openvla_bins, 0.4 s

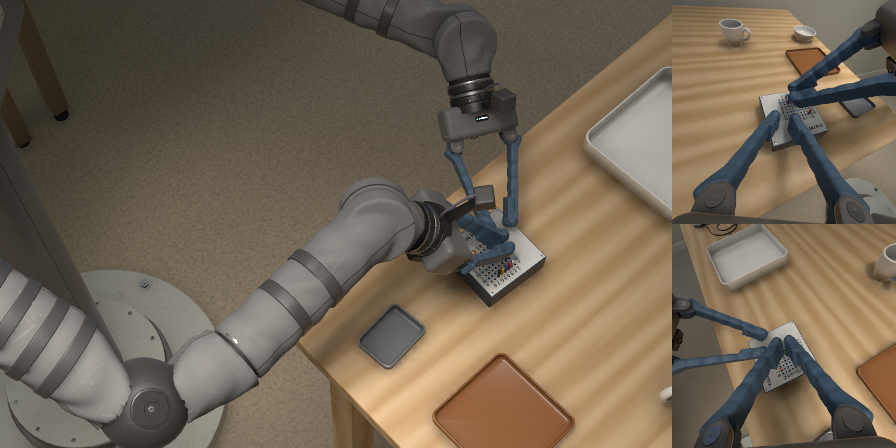R 216 28 1405, 68 13 72, 34 82 -47, 2. L 221 -6 1446, 21 97 7, -97 22 -10, 14. Camera 1315, -2 -49 -87

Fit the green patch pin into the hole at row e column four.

129 128 129 128 128 128 0 128 128 128 128 128 128 29
